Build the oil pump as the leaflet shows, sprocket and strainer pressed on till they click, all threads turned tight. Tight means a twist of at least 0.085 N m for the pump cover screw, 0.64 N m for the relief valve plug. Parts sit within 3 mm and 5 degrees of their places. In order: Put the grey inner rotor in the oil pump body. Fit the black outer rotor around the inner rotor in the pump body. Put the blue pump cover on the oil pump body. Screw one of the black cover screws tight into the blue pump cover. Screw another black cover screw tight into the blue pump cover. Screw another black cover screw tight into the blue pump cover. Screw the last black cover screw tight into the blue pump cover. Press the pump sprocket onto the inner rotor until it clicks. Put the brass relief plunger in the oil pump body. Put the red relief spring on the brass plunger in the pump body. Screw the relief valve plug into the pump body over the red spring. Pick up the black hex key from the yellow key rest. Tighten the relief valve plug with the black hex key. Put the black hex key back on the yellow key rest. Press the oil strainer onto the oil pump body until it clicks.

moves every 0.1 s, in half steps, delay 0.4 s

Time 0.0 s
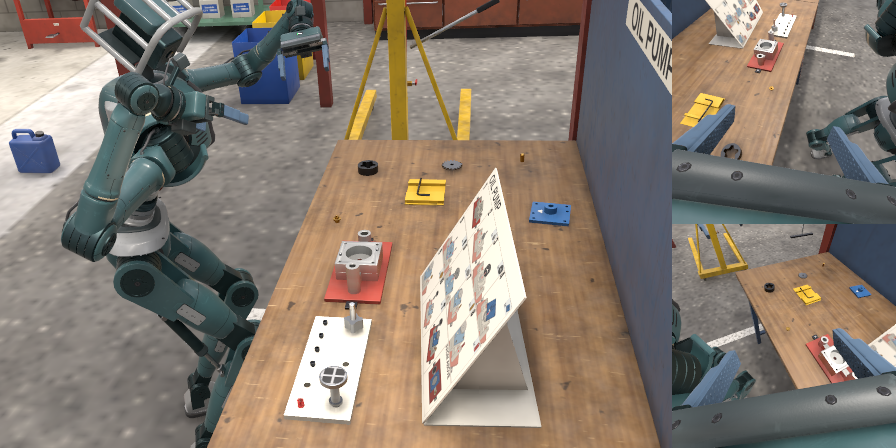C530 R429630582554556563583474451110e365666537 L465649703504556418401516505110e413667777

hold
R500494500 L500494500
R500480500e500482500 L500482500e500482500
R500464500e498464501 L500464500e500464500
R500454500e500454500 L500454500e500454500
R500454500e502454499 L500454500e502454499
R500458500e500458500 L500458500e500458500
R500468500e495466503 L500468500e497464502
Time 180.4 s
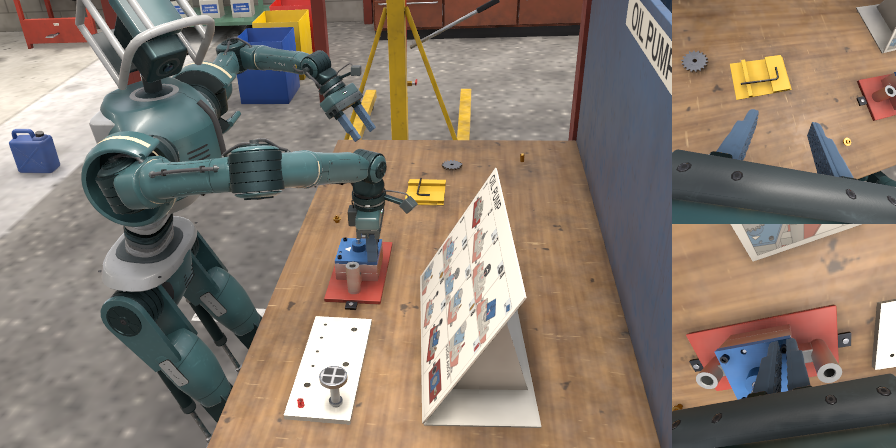C530 R501704563501600501474501403008e454624508 L502680668553577463443500418060e413642732

R499496498500614500500
R500496500501616502500e498474518
R500496500501610502500
R500496500500568500500
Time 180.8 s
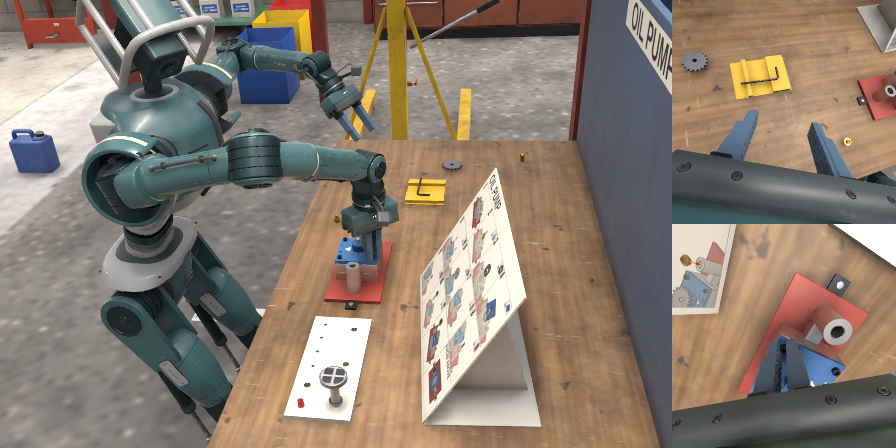C530 R501705562501600501408501460008e454620510 L502680668553577463443500418060e413642732

R500496500500524500500
hold
hold
hold
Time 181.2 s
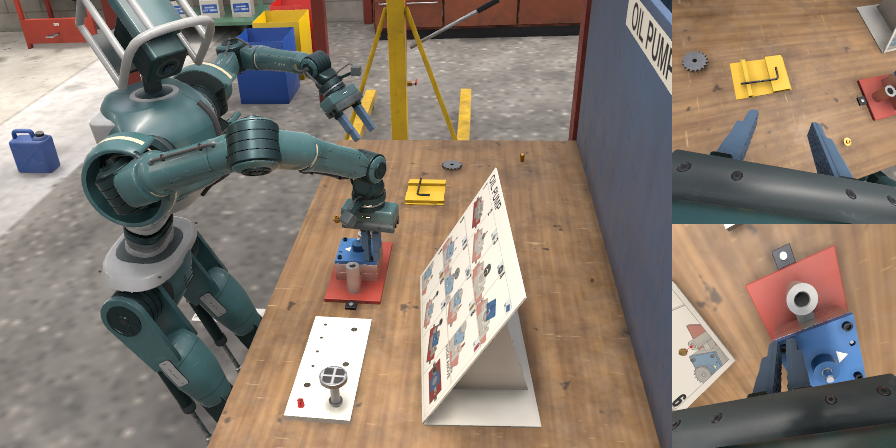C530 R500705563500600501408500539008e454615513 L502680668553577463443500418060e413642732

hold
R500494500
R500492500
hold
hold
R500500500
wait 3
R500496500499450498510
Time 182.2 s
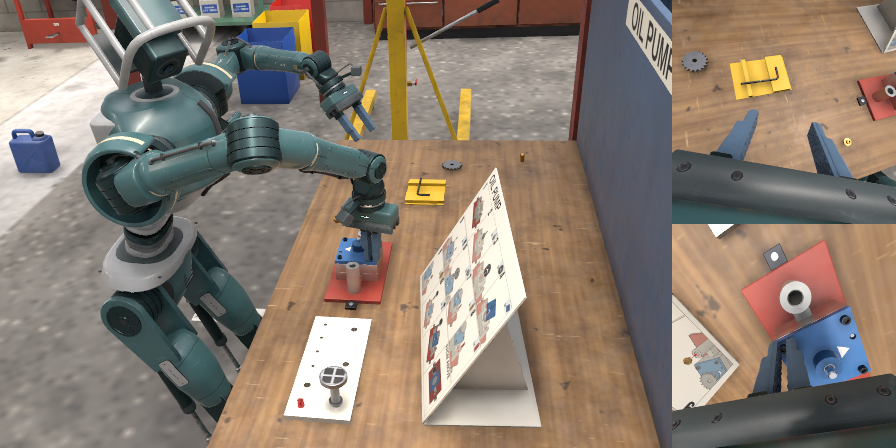C530 R500705563500600501410499543008e454614514 L502680668553577463443500418060e413642732

R500494500499400498506
R500494500500386500500
R497500500498386501500
R497502500500384500500
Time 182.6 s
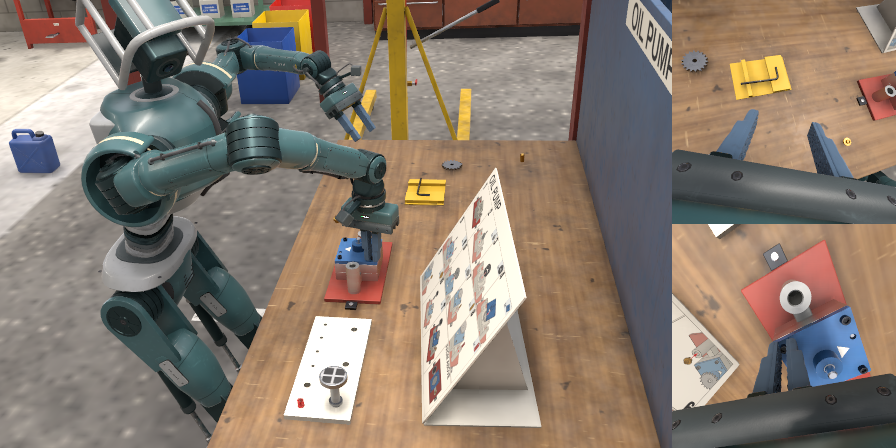C530 R500705563500600501407500538008e454615514 L502680668553577463443500418060e413642732

R500500500500384500500
R500500500500382500500
R500500500500384500500
R498502501500384500500e501512494
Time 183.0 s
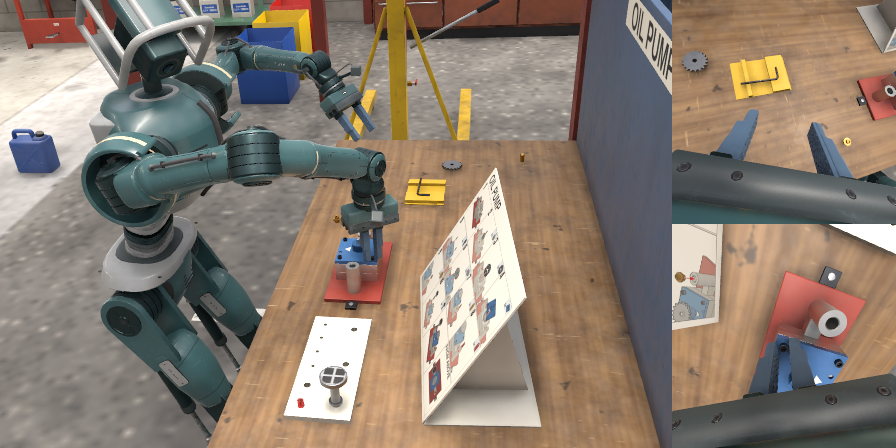C530 R501704562500600501411501454014e454619510 L502680668553577463443500418060e413642732

R500502500500384500500
R500500500500382500500
R500500500499384498500
R500500500499384498500
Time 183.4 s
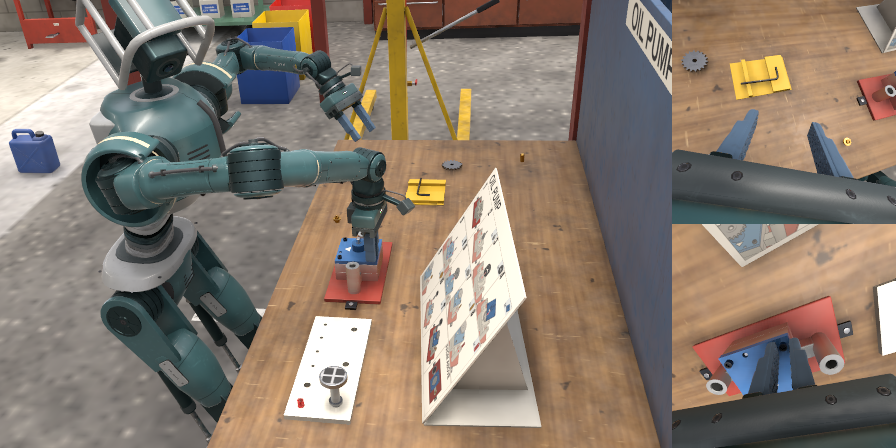C530 R500704562500600501479501402014e454623507 L502680668553577463443500418060e413642732

R500500500500384500500
R500500500500382500500e500508497
R500500500500382500500
R500500503500384500500
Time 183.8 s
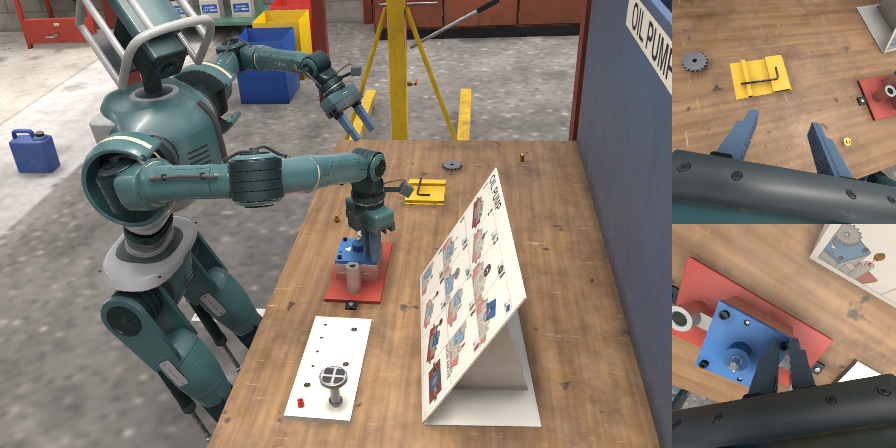C530 R500704562501600501563500423014e454626506 L502680668553577463443500418060e413642732

R500500500498384501500
R500500500498384501500
R500500500500382500500
R500500500500384500500e499502498
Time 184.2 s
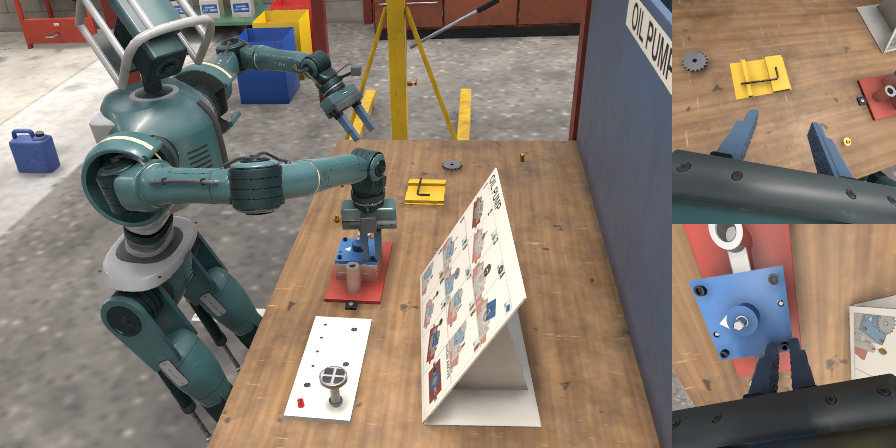C530 R500704562501600501600499501014e454629505 L502680668553577463443500418060e413642732

R500502500500384500500
R500500500500384500500
R499500498500400500486
R500500500500480500500
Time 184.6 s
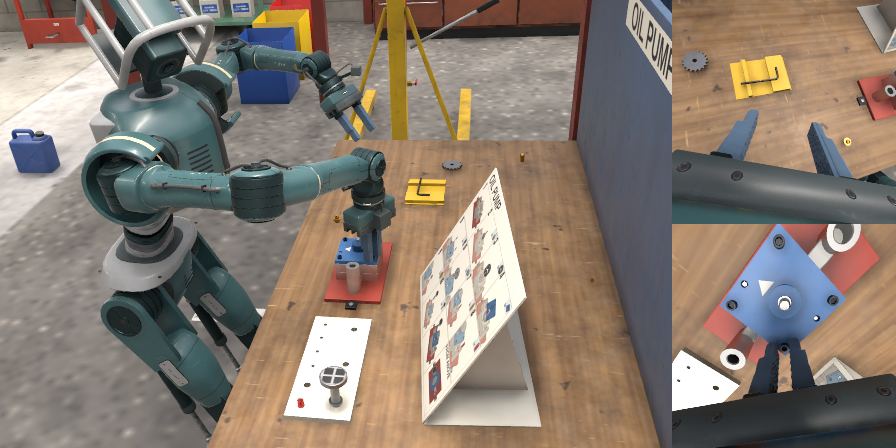C530 R500704562501600501562499578014e454632504 L502680668553577463443500418060e413642732

R501500502500564500500
R500500500500604500500e502486506
R500500500500610500500
R500500500500612500500
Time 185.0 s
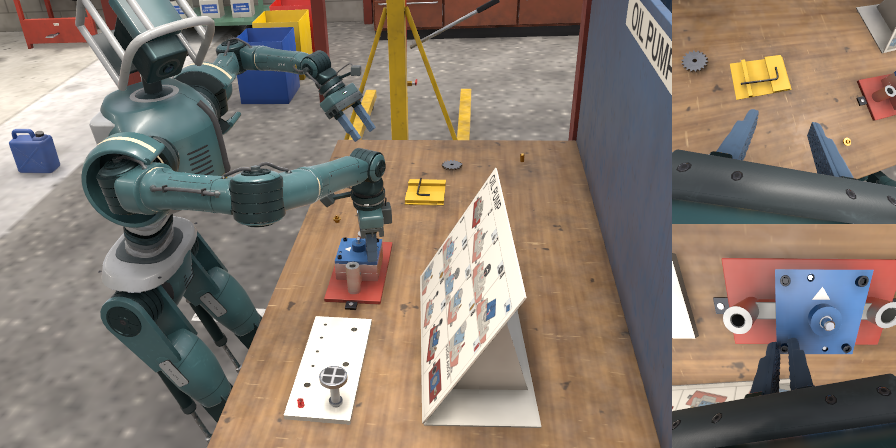C530 R500704562501600501493499600009e454634504 L502680668553577463443500418060e413642732

R500500497500614500500
R500500497500610500500
R499500498500610500500e501488504
R499498498500614500500
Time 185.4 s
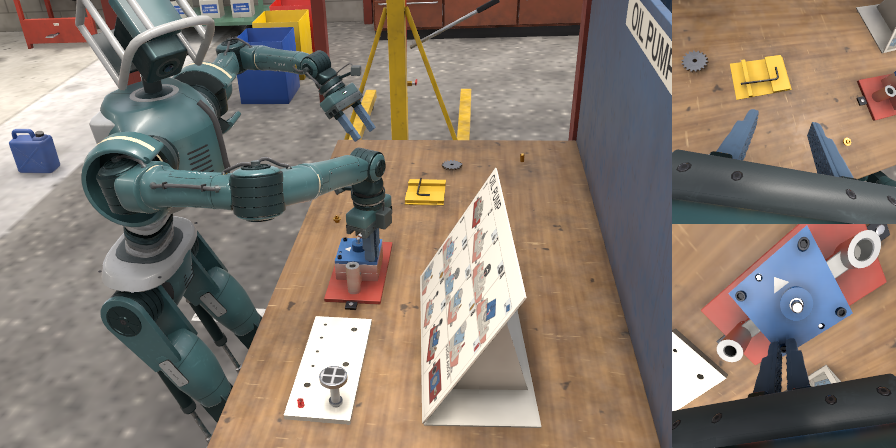C530 R500704563501600501564499577007e454632504 L502680668553577463443500418060e413642732

R498498497500610500500
R498498497500610500500e499482506
R498498497500610500500
R498498497498610501500
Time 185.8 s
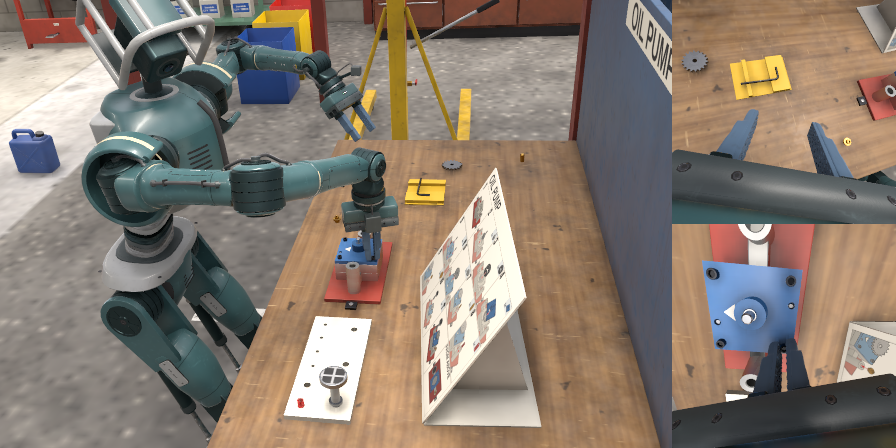C530 R501704563501600501600499502007e455630505 L502680668553577463443500418060e413642732

R496498498500612503500
R496498498501612502500
R496498498500610500500e499478508
R496498498498612501500
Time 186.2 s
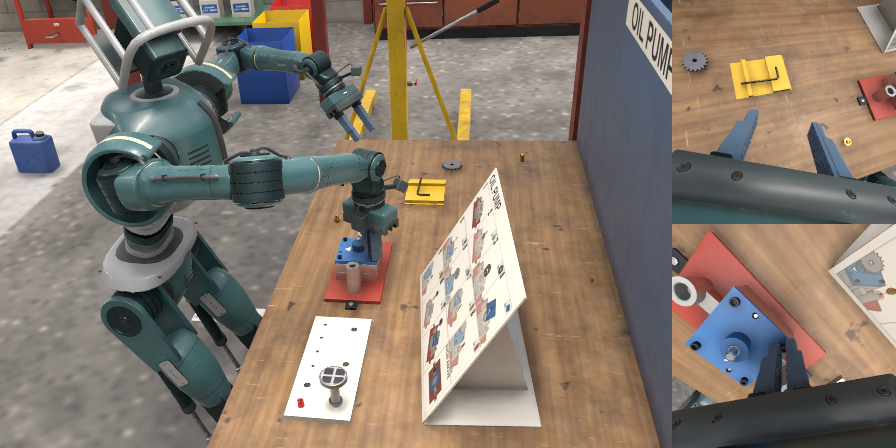C530 R501704563501600501568500427007e454627506 L502680668553577463443500418060e413642732

R496498498500610503500
R497498500501610502500
R497498500500612500500
R497498500500612500500
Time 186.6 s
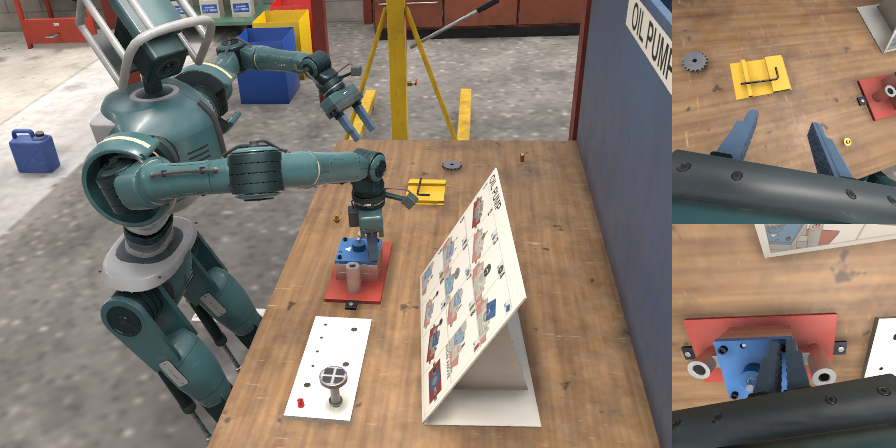C530 R501704563501600501490501400007e454624507 L502680668553577463443500418060e413642732

R497498500501610502500e498476514
R497496500501612502500
R498496501500606500500
R498496501500566500500
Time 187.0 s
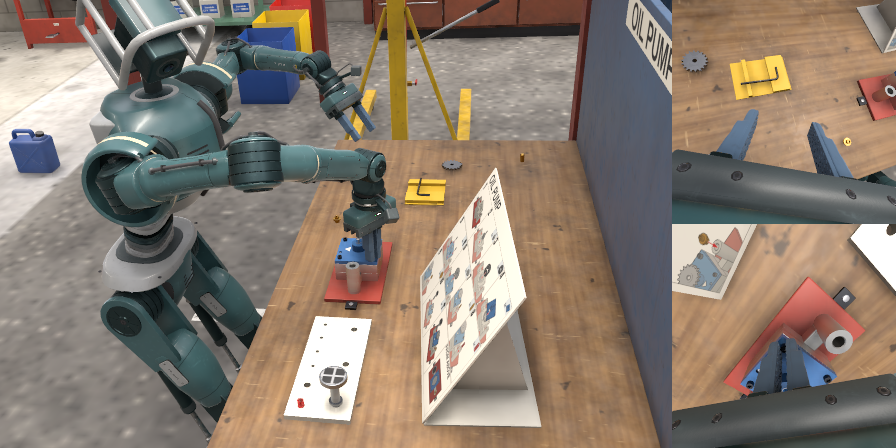C530 R501704562501600501419501442007e454621509 L502680668553577463443500418060e413642732

R498498501500524500500
hold
hold
R500498500500500500512
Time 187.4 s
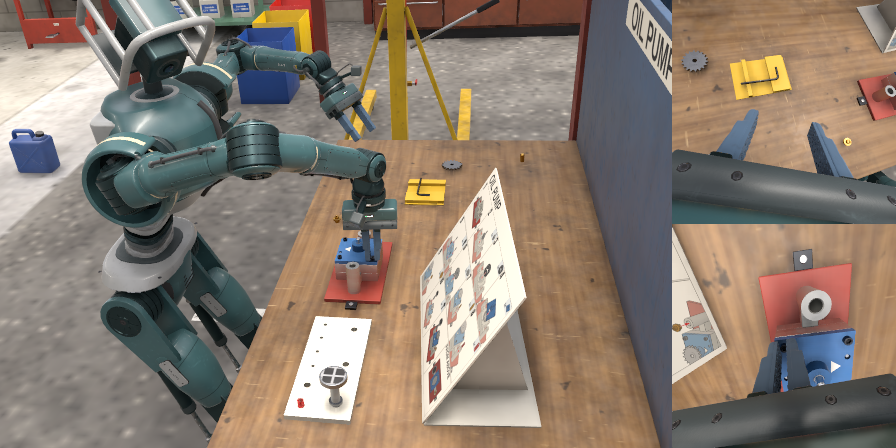C530 R501704562501600501401500515008e454616512 L502680668553577463443500418060e413642732

hold
R499498498
hold
R500500500
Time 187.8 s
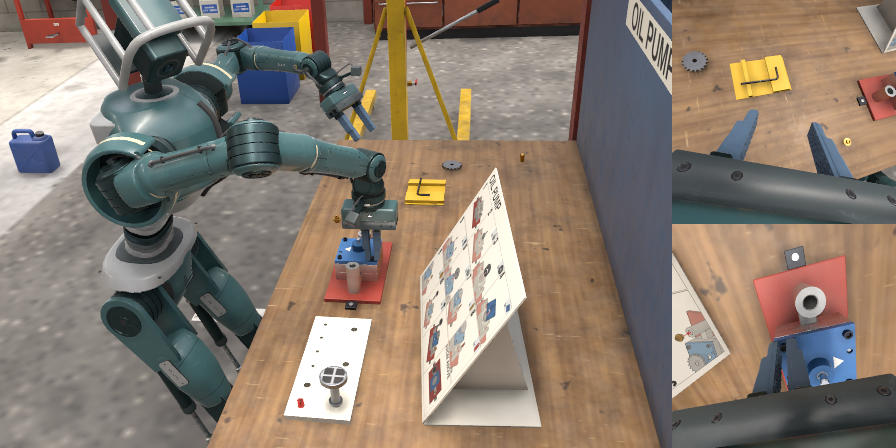C530 R501704562500600501402500519009e454616513 L502680668553577463443500418060e413642732

hold
hold
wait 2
R500504500
hold
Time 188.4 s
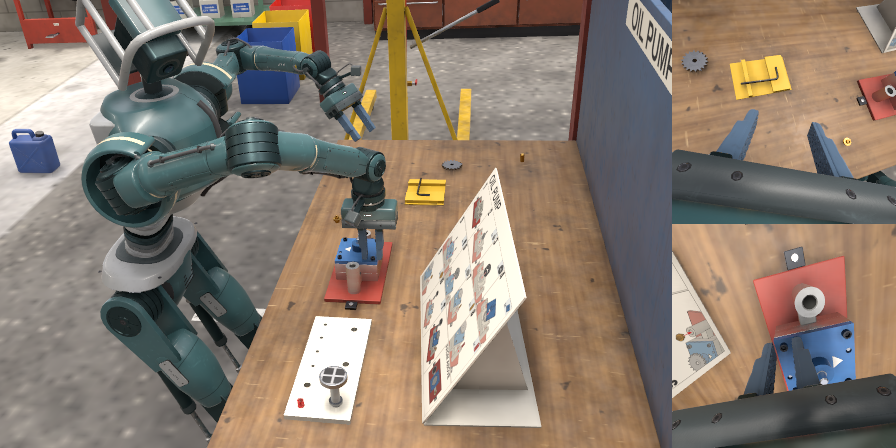C530 R500704562500600501402500519020e454616512 L502680668553577463443500418060e413642732

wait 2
R497484492498496501503 L515502507499498498504
R493468483496486501506 L534508513498494497507
R483466465490470500500 L554520521498488497500
R475474447484456499503 L568530531497486495503
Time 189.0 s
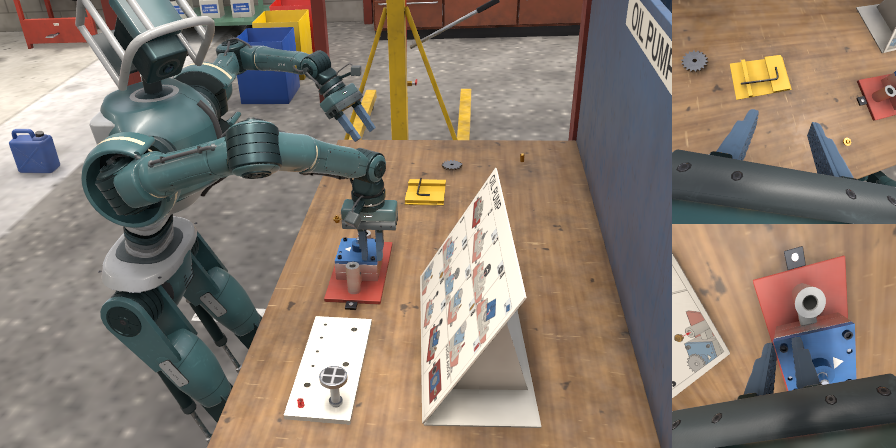C530 R500704562500600501402500519020e454616513 L502680668553577463443500418060e413642732

R472480436483448500500 L578534535498484494500
R472480432481446501504e470498450 L584538536497482492504
R472482432481444497500e465498446 L584540536497482492500
R471484435481444494504e458496447 L582540537497482492504
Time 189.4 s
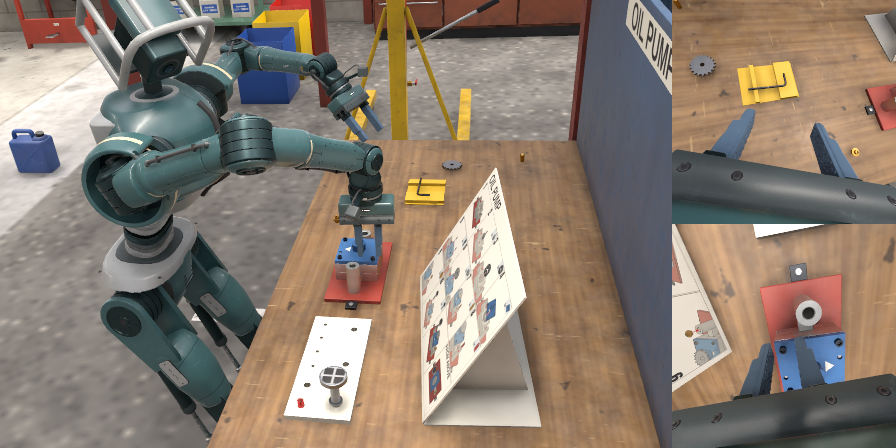C530 R498699558501600497400501507026e451613510 L509682670556575465447500415067e417642732

R472482436483444493500e451508437 L584540539497482492500
R475482437484446491505e443518430 L586540540497482492503
R475484437485446489500e434524427 L585540538498480494500
R475482437485444486504e421532426 L584538539500480493504
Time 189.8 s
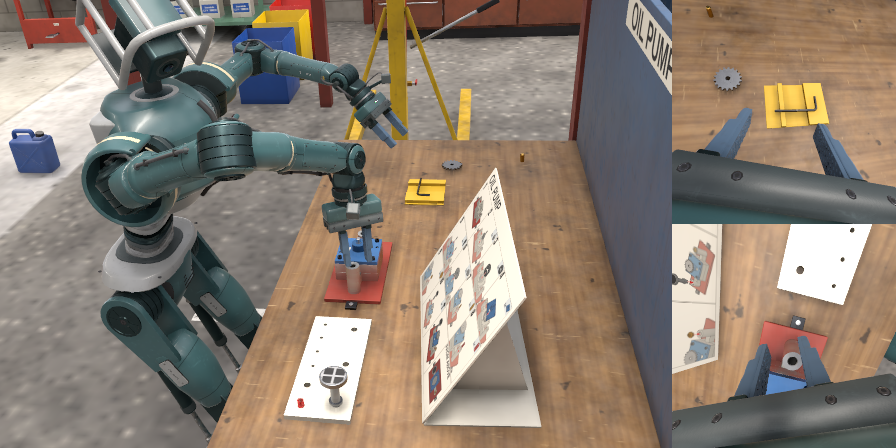C530 R492695543507598484406501466033e444610500 L527691678563572471458500409074e427643730

R475482440487444485500e408544425 L576536535499484491500
R476482441490444485504e392552426 L565536530498486494500
R476484441493444483500e376562435 L544532521499490496500
R475482444495444482504e364578446 L524526510500494497500
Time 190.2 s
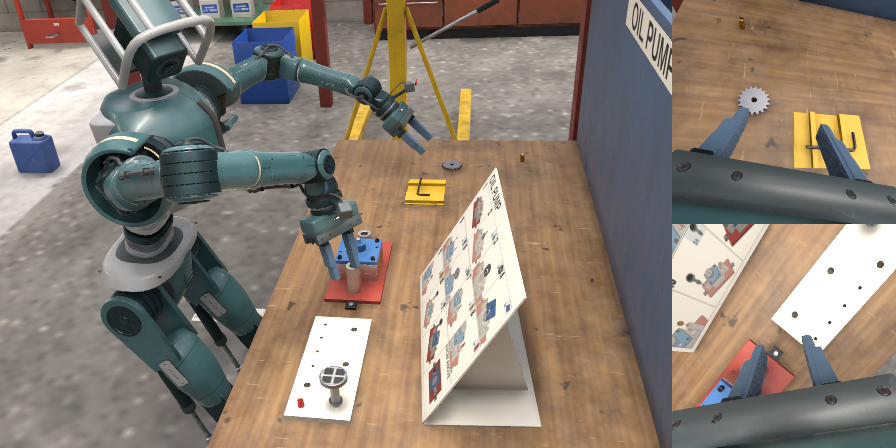C530 R486691529523595478429501430042e431613484 L546700687570568479471500404081e439646725

R474482445495444482500 L509514506
R475482444496446481504
R476484448500448483500 L500500500
R478486454501454484500
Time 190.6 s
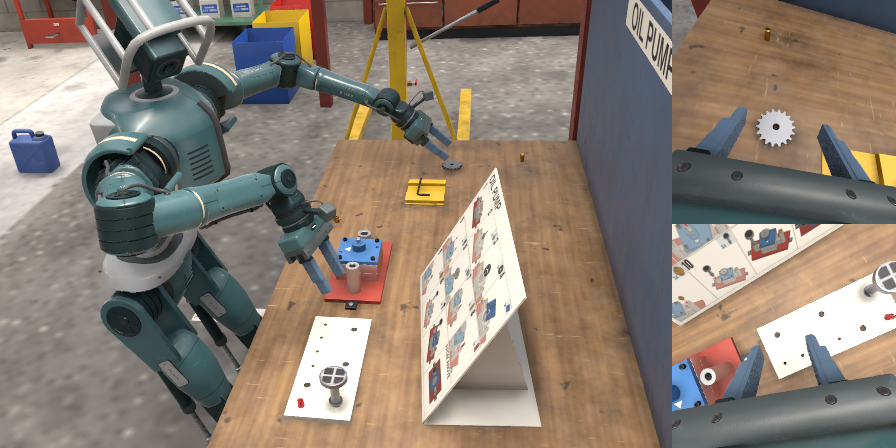C530 R481686515544589484465501406050e407625469 L560708693575565485481500402085e449651719

R482488464501462487500
R488490476500474490500
R495496489
R499500496499496498500
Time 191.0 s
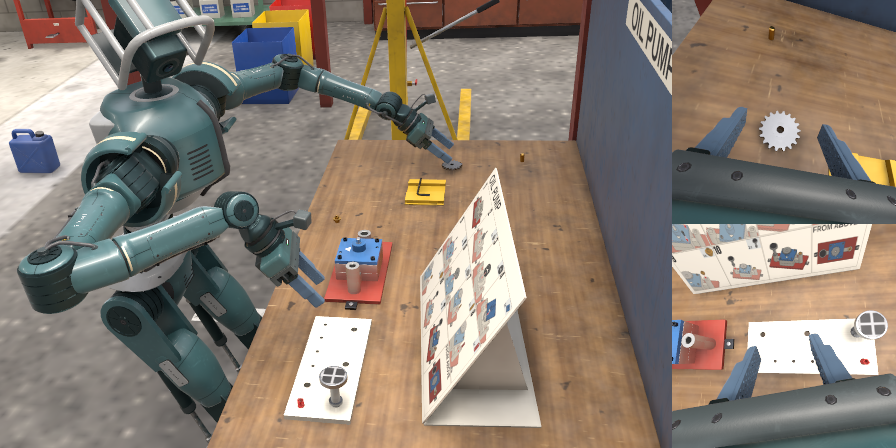C530 R475682503558581504505501400058e377643465 L561710694575564486482500402085e451651718

hold
hold
L509516499500500500494
L516534499
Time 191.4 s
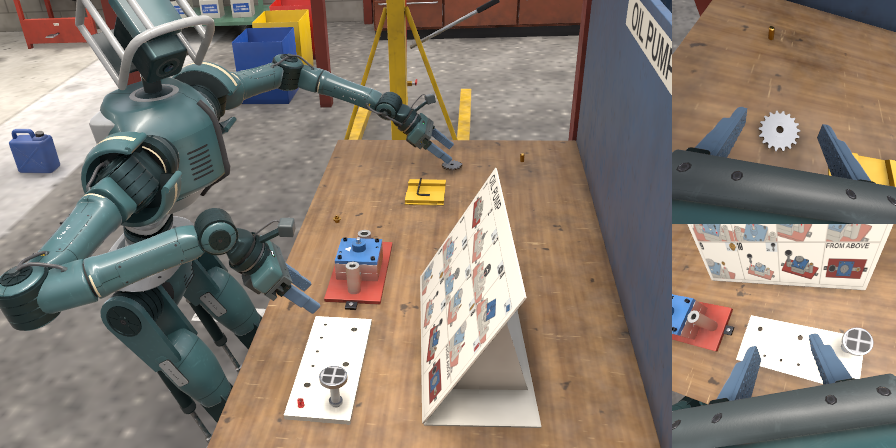C530 R473680497563576517525500403058e367651467 L561710694575564486482500402085e451651718

L510540498
L504534499
L501518502
L500506500
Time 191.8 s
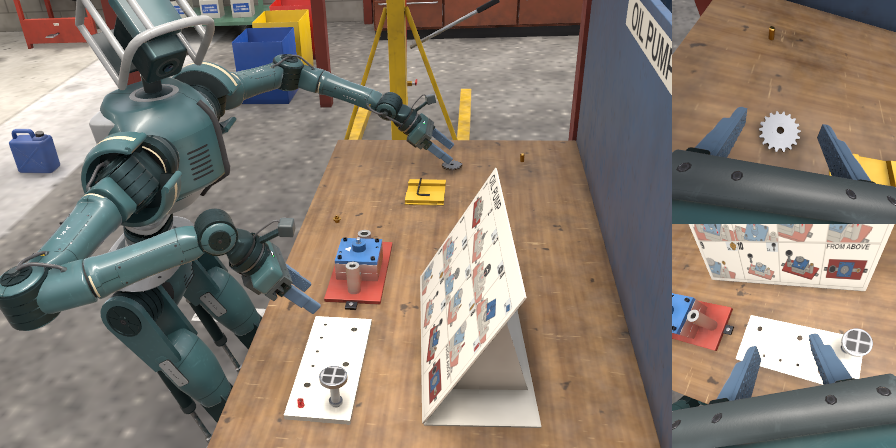C530 R473680497563576517526500403058e367651467 L562711694575564486482500402083e451652718

hold
hold
L500500500499498498460
L500500500499498498460
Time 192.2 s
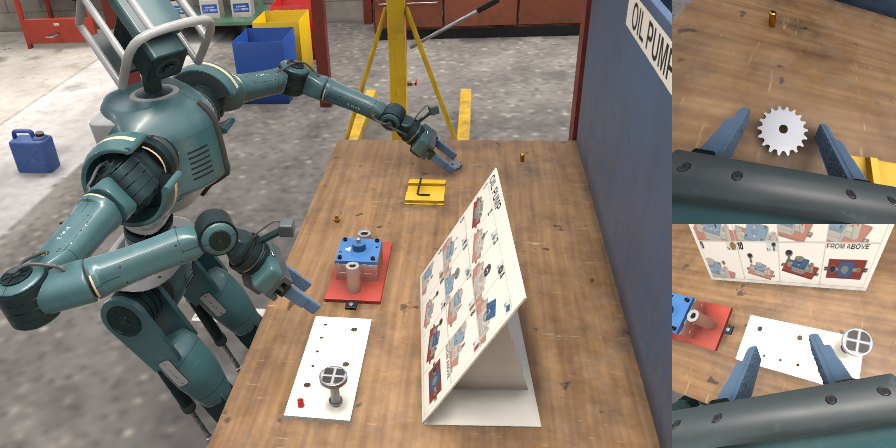C530 R473680497562576517526500403058e367651467 L563718693575564486482500402079e454655715

L500500500500500500460
L500500500500500500460
L500500500500500500460
L500500500500500500490
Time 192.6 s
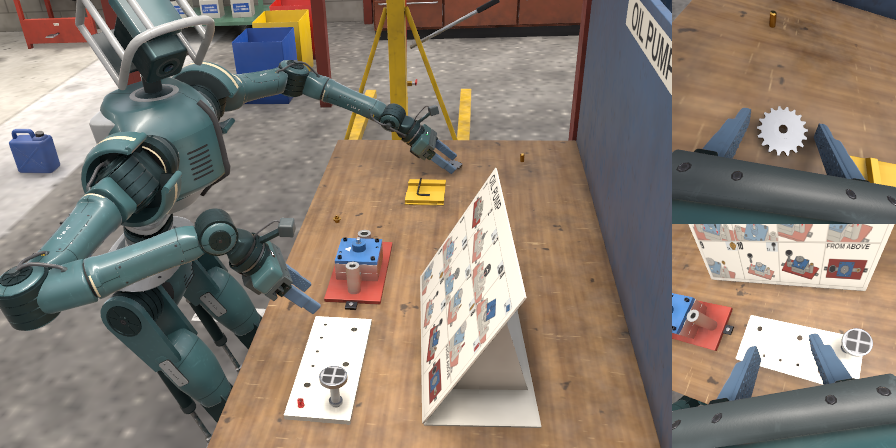C530 R473680497562576517526500403058e367651467 L563718693576564487483500402072e454655715

L500500500500500500490
L500500500500500500490
hold
hold
hold
